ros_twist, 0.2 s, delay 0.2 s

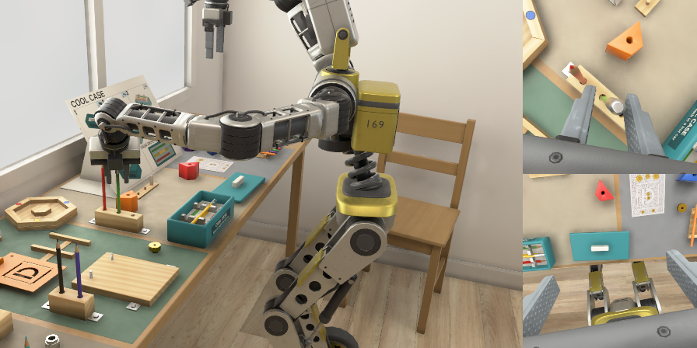R 401 -39 398, 0 0 -100, 0 -100 0, 110. L 543 340 135, 16 -43 -89, -93 -37 1, 30. Base. Camera 16 1530 654, 14 -92 -36, -98 -17 6

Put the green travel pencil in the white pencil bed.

right_twist: {linear: {x: 0.000, y: 0.000, z: 0.000}, angular: {x: 0.00, y: 0.00, z: 0.00}}
right_gripper: {position: 0.110}
left_twist: {linear: {x: -0.005, y: 0.006, z: -0.056}, angular: {x: -0.80, y: -0.34, z: 0.04}}
left_gripper: {position: 0.030}
cmd_vel: {linear: {x: 0.000, y: 0.000}, angular: {z: 0.00}}
